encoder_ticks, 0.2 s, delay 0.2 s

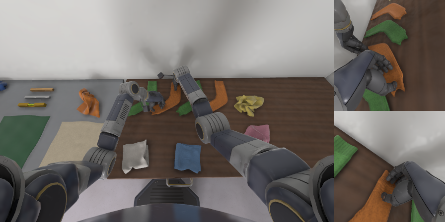R joints -15 54 -3 28 -12 -47 24, 707 -56 817, 0 1 -100, 100 -2 0, 33, tips 15 23 125, 21 71 125, 4 71 125, -13 71 122, -28 74 109. L joints 8 29 -23 71 38 -72 -49, 536 54 820, -1 0 -100, -50 87 0, 33, tips 15 -23 124, 21 -71 125, 4 -71 125, -13 -71 122, -28 -73 109. Torso joints 623. Base. Head 0 57. Camera 104 0 1470, 54 0 -84, 0 -100 0
1881,2658,2019,2369,1914,1516,2317,33,15,23,125,21,71,125,4,71,125,-13,71,122,-28,74,109,2138,2375,1785,2852,2483,1229,1494,33,15,-23,124,21,-71,125,4,-71,125,-13,-71,122,-28,-73,109,623,0,0,2048,2047,2701

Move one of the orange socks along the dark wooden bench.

1879,2644,2018,2386,1913,1513,2320,22,15,29,125,21,65,125,4,65,125,-13,63,122,-27,66,109,2128,2384,1784,2840,2484,1236,1500,23,15,-27,124,21,-65,125,4,-65,125,-13,-62,122,-28,-65,109,622,0,0,2048,2047,2701
